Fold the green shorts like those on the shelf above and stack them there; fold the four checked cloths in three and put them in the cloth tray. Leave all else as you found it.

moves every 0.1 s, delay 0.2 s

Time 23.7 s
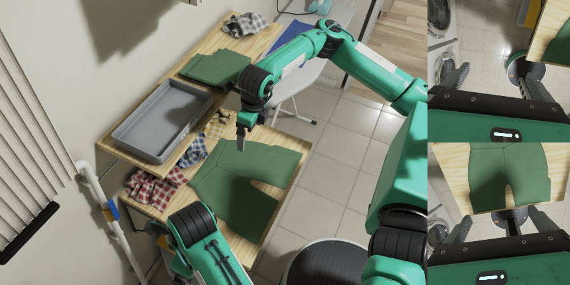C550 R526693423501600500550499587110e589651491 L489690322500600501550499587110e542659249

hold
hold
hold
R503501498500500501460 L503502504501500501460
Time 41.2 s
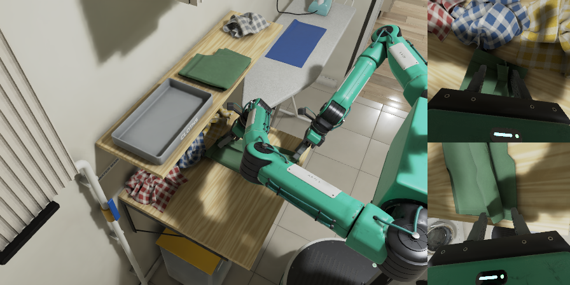C550 R578764458453586483536537586068e660684533 L506764475436577496530530590069e527687390

R492498496514506491500 L508497494511509492500
R491502496514506492500 L508500494510509492500
R489505495513505492500 L508503493510509492500
R490508494512505493500 L507507492510508493500
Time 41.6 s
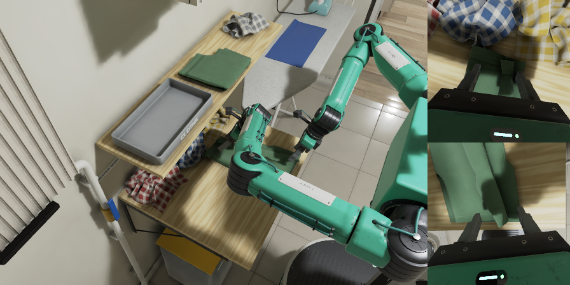C550 R574763457465593507548511587070e638682529 L509763473448583518546510588070e518684378

R492510495511505494500 L506509494510507493500
R499510502508503496500 L507509501506504495500
R505508509 L507507508e503505504
R510504514 L510503513500501500500
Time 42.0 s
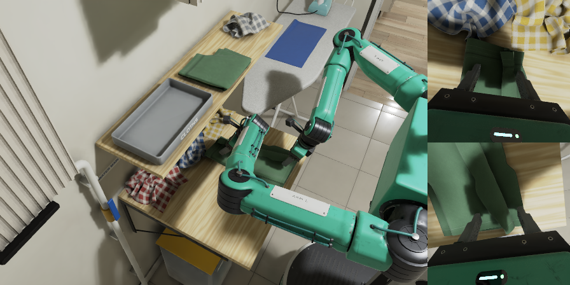C550 R571766456474594522553495584070e622683523 L511766471458585532554495584070e513688368

R511501516 L510500514
R510499515 L508499514
R509499515 L506500512
R509499515 L506499512
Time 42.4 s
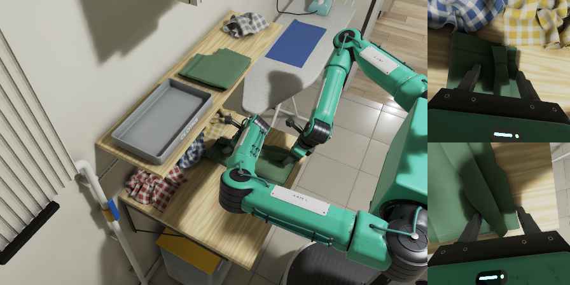C550 R575768463474594524553493584070e630683526 L515767477459585533555494583070e516689374

R509499515 L507499513
R509499515 L508498514
R510499515 L508499513e510501516
R510499515 L509499513
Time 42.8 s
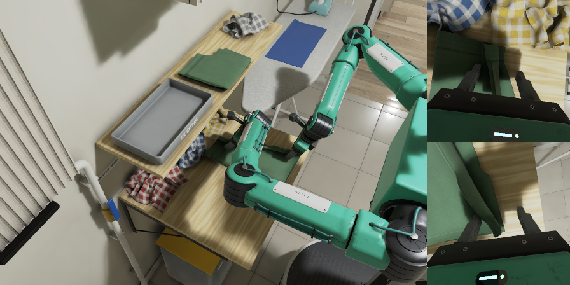C550 R578768469474594523553494584070e639682530 L517768482459585533555494583070e520691379

R510499515 L508498513
R510498515e520493504 L508498513
R510498514e521494504 L508498512
R509497514e521496503 L509497512
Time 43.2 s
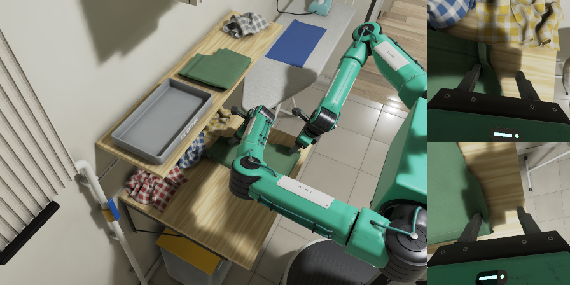C550 R582768476474594523553494584070e649680532 L521767488458585533555494583070e524691385

R509495513 L509495512
R507490510 L509490509
R505486506 L508485504
R503486502 L506485501
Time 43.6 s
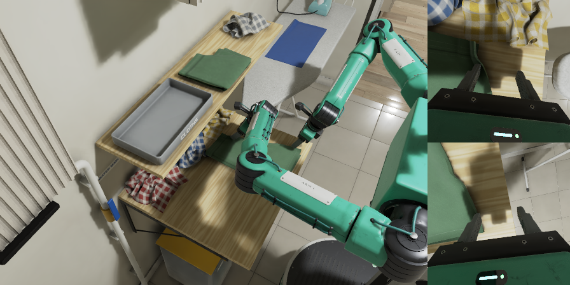C550 R586767482474594523553494584070e658678533 L524766494458585533555494583070e528691389

R502489501 L504489500
R500493500 L502493499
hold
L500499499
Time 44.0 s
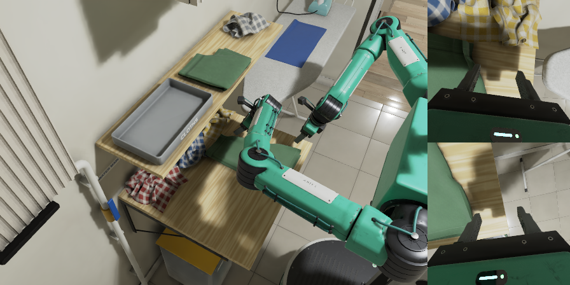C550 R587762484474594524553493584070e661676533 L527761495458585533555494583070e528689390

hold
L501499498
R501498499499502500500 L500498494500502500500
R500496499497504500500 L498496490499504500500
